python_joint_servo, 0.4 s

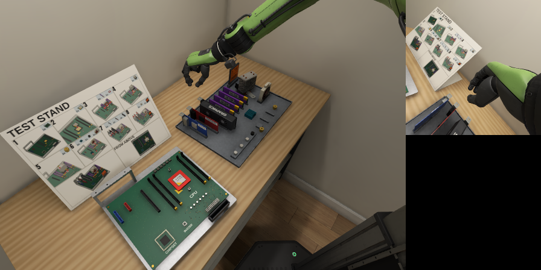R joints -42 83 87 -8 96, 406 -574 207, 18 -3 -98, 94 -29 18, 10, tips 15 34 124, 24 59 125, 6 60 125, -10 40 65. Torso joints 900. Base. Camera 382 84 730, 0 -63 -78, -100 1 0
arm.servo_j([-0.740, 1.454, 1.511, -0.137, 1.671])
arm.gripper.move(0.010)
arm.move_thumb(0.015, 0.034, 0.124)
arm.move_index(0.024, 0.059, 0.125)
arm.move_middle(0.006, 0.060, 0.125)
arm.move_ring(-0.010, 0.040, 0.065)
torso.move(0.900)
base.move(0.000, 0.000, 0.000)

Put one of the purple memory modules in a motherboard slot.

arm.servo_j([-0.670, 1.338, 1.442, -0.347, 1.678])
arm.gripper.move(0.013)
arm.move_thumb(0.015, 0.033, 0.124)
arm.move_index(0.024, 0.061, 0.125)
arm.move_middle(0.006, 0.061, 0.125)
arm.move_ring(-0.010, 0.040, 0.066)
